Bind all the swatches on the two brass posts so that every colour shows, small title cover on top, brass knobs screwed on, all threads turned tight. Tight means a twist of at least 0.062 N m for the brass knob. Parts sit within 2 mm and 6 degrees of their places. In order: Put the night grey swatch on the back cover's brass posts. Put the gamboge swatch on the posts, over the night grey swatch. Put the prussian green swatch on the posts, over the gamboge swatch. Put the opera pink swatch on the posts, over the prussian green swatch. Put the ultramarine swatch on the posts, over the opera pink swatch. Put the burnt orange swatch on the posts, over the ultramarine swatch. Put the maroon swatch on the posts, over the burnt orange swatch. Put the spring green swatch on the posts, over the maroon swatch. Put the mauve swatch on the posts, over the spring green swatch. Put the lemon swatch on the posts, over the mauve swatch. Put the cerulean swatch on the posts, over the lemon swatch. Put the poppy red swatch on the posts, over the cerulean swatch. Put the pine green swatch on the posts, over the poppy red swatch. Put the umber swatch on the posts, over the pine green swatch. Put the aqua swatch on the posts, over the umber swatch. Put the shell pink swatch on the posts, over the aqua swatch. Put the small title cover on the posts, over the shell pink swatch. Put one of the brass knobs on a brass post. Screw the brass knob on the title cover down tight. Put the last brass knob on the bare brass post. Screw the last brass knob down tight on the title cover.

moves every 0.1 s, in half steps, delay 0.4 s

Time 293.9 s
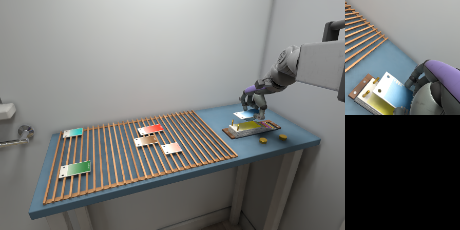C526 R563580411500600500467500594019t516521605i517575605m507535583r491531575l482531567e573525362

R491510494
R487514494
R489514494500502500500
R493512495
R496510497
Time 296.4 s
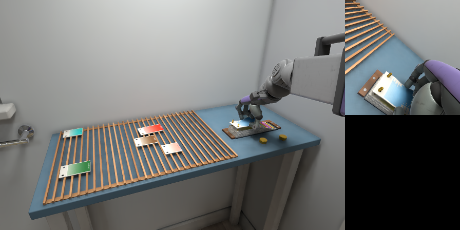C526 R560589410500600500467500595018t516522605i517575605m507535583r491530575l482531567e571532361

hold
hold
Rt500501500r500500499
Ri500499500
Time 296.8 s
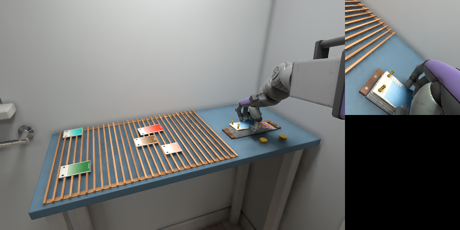C526 R560591410500600500467500595018t516521605i517574605m507535583r491530575l482531567e571534361

Rt500499500i500501500r499500500l499500500
Rr499500500l499500500
Ri500501500r500500499l501500500
Rt500499501i500502500r501500500l501500500
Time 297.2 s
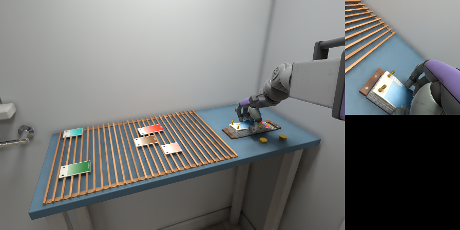C526 R560591410500600500467500595018t516521605i517574605m507535583r491530575l482531567e571534361

Rt499497502i499504500m500501502r501501502l501501502
Rm500501503
Rt500498500m500501503r500501502l500501502
Rm500501502l500501502
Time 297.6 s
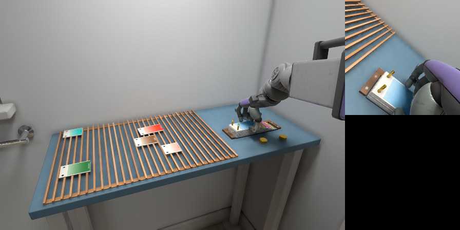C526 R560591410500600500467500595019t516520605i517576605m507535583r491530575l482531566e571534361

Rl500501502
Rr500500501
Rm500500501
Rl500500501
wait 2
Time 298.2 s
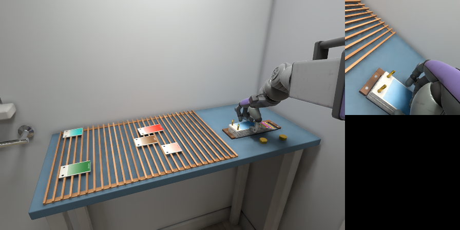C526 R560591410500600500467500595025t516518606i516579605m506536587r492531578l482532570e571534361

R498482498i500499500
R488466498
R458454499
R425456501500498500500
R396468505
R384484505500496500500
R378496504
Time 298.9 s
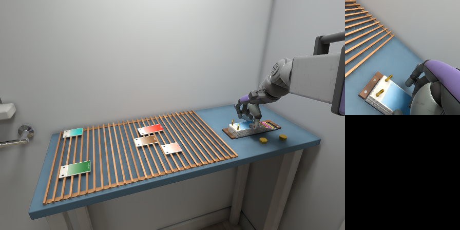C526 R559587410500600500467500595025t516518606i516579605m506536587r492531578l482532570e570531361

R376498503
R376498503502498502500
R376498503502496502500
R376498503
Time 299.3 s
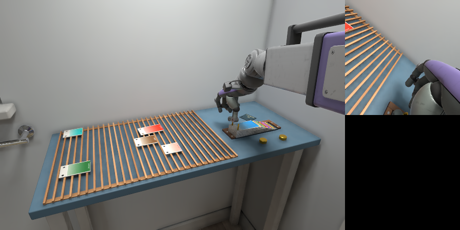C526 R539582411500600499466501594024t516518606i516578605m506536587r492531578l482532570e556526362

R376498503500496500500
R378498504
R380502504
R392518502502498502500
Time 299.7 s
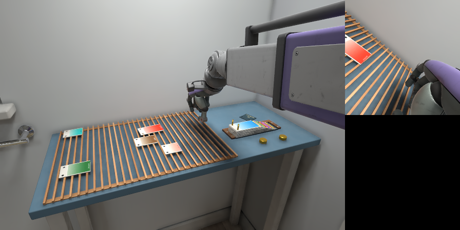C526 R511582412500600500464500593024t516518606i516578605m506536587r492531578l482532570e530527363

R406536502
R441546500500498500500
R474542500
R494526497
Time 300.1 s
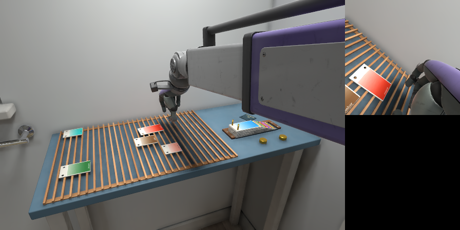C526 R488583413500600500463500593024t516518606i516578605m506536587r492531578l482532570e510528366

hold
R502498498
hold
hold
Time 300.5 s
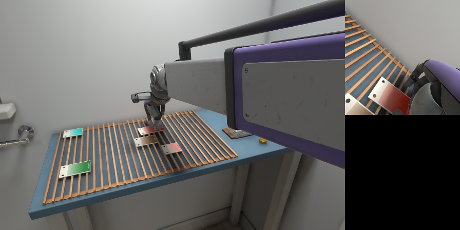C526 R480591413501600500462501592024t516518606i516578605m506536587r492531578l482532570e503534367

R502508500500498502500
R502516500500496502500
R502522500
R502518500502498500500
R500512500
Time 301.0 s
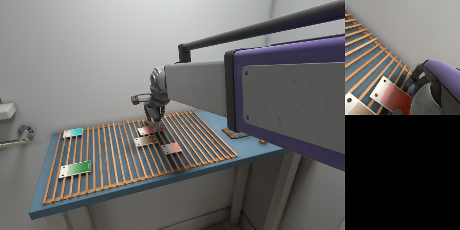C526 R480592413500600500461500592024t516518606i516578605m506536587r492531578l482532570e503535367

hold
hold
Rt501503499i501497500
Rt501504498i501495500
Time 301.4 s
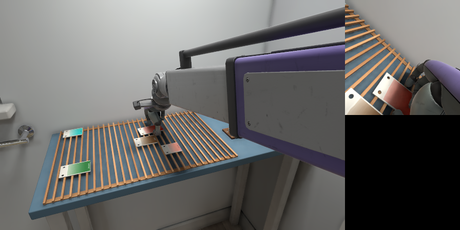C526 R480596414500600500460500592024t516518606i516578605m506536587r492531578l482532570e504539367

R502500498500500500500t501504498
Rt500501500i500499500
Rm500499498r500500498l501500499
Rm500499497r500499497l501500498
Rt500502500i500498500m500499497r500499496
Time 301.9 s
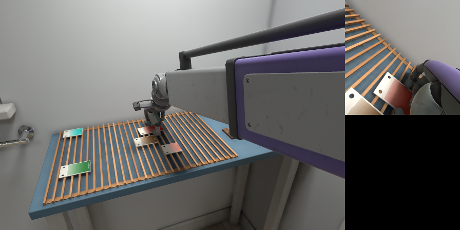C526 R479596413500600500460500592020t517521605i517576605m507536587r492531578l482532570e504539367

Rm500499497l501500498
hold
Rr500500498
hold
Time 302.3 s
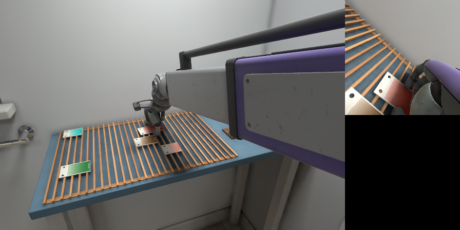C526 R480596413500600500460500592019t516520605i517575605m507535584r492531576l482532568e504539367

hold
R502498500
R502494500
R502478498
R508460499
R531438497
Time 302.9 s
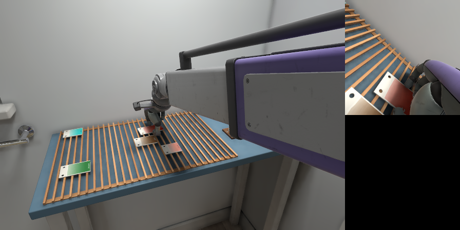C526 R480596413500600500460500592019t517521606i517575605m507535582r492531574l482532567e504539367

R559428498500502500500
R590434497
R610452496500502500500
R622470496500502500500
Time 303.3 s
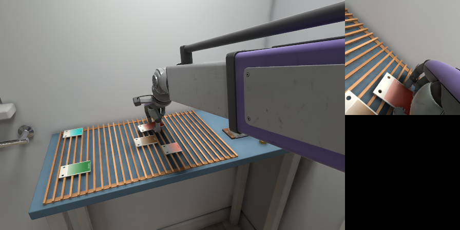C526 R482589413500600500460500592019t517521606i517575605m507535582r492531574l482532567e506533367

R627484495500504500500
R629492495
R629498495500504500500
R629498495
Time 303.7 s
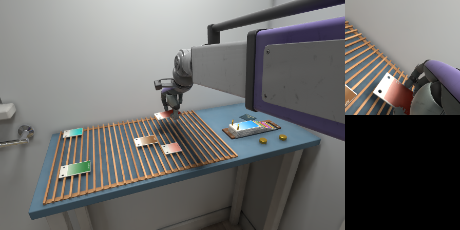C526 R498580413500600500461500592019t517521606i517575605m507535582r492531574l482532567e517526365

R627500495500504498500
R627498495498504498500
R627498495498504498500
R622498496500504500500
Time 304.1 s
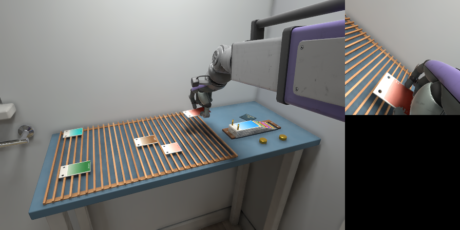C526 R523579412499600500463499593019t517521606i517575605m507535582r492531574l482532567e538524363

R610500496
R584506496
R558508496500502498500
R529508497
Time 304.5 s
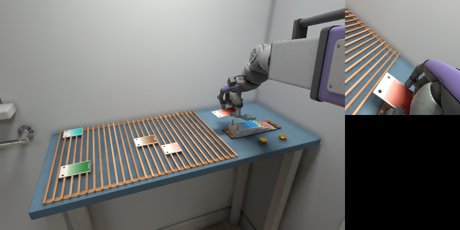C526 R547579412500600500465500594019t517521606i517575605m507535582r492531574l482532567e558524362

hold
hold
hold
hold
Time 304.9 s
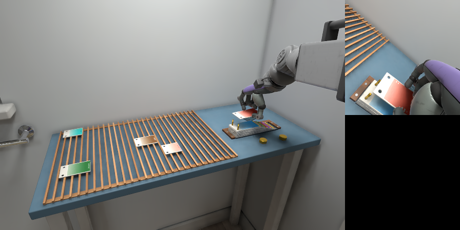C526 R563580411500600501467499594019t517521606i517575605m507535582r492531574l482532567e573525361

hold
R498498500
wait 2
R500498498
hold
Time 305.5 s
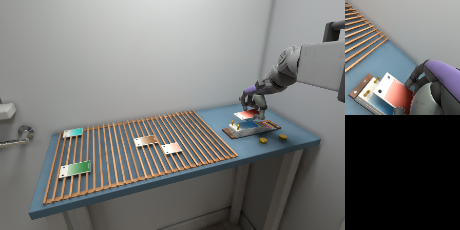C526 R563580411500600500467500594019t517521606i517575605m507535582r492531574l482532567e573525361

hold
R494504497
R491508494
R487512494500498500500
R489512494
R493512495
R496510497
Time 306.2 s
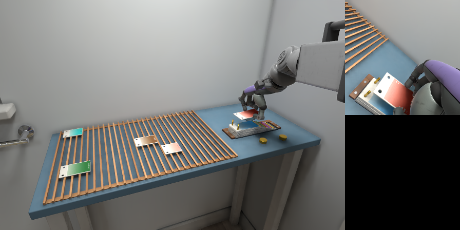C526 R562581411500600500467500594019t517521606i517575605m507535582r492531574l482532567e572526361

R500508498
R500508498
R500508498
R500510500
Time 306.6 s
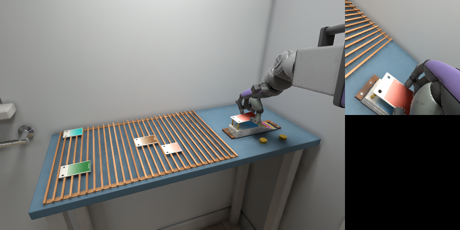C526 R560583410500600500466500594019t517521606i517575605m507535582r492531574l482532567e571528360

hold
hold
hold
R500500498
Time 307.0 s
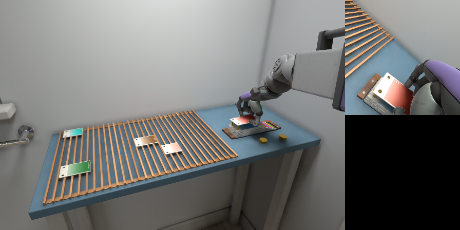C526 R560585410500600500466500594019t517521606i517575605m507535582r492531574l482532567e571529360

R500502498
R500506498
R500508498
R500508498
R500508500
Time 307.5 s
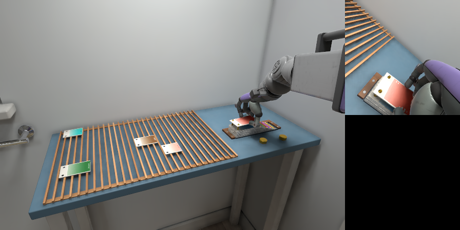C526 R560586410500600500466500594019t517521606i517575605m507535582r492531574l482532567e571530361

R500508500
R500508498
R502506498
R502506498
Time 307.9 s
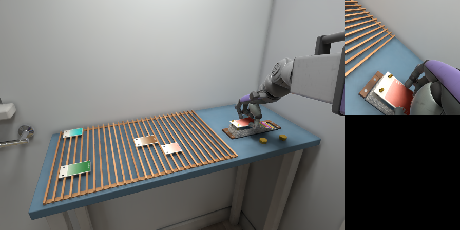C526 R560588410500600500466500594019t517521606i517575605m507535582r492531574l482532567e571531360

hold
hold
hold
Rt500501499
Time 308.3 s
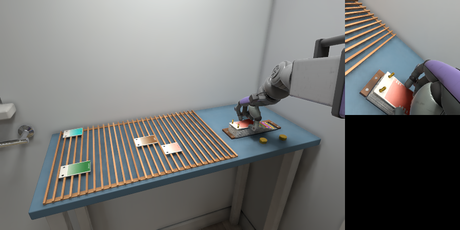C526 R560590410500600500466500594019t517521606i517575605m507535582r492531574l482532567e571533361

Rt500501500i500499500
Rt500499500i500501500r500500499
Rr500500499
Rt500499501i500502500r499500500
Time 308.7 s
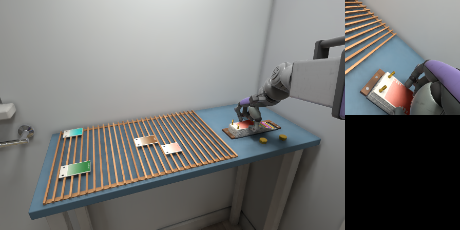C526 R560590410500600500466500594019t517521606i517575605m507535582r492531574l482532567e571533361

Rt499497502i499504500m500501502r500500502l500500502
Rt500497501m500501503
Rt500498500m500501503r500501502
Rm500501502l500501502
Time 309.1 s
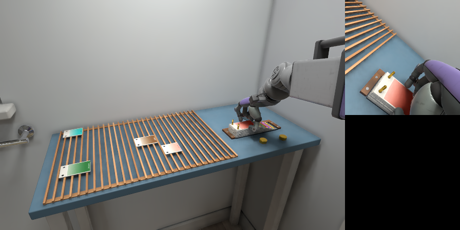C526 R560590410500600500466500594020t516520606i517576605m507535582r492531574l482532567e571533361

Rm500501502r499500501
Rl500500502
hold
hold
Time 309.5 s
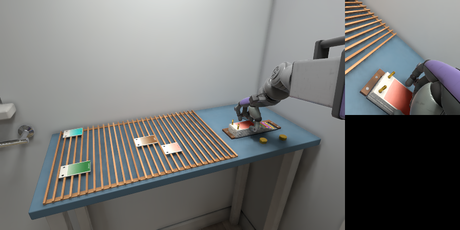C526 R560590410500600500466500594025t516517607i516579605m507536586r491531578l482532570e571533361

R494484497i500499500
R483468493
R455462480
R424468469
R399480461
R386490456
R382498454
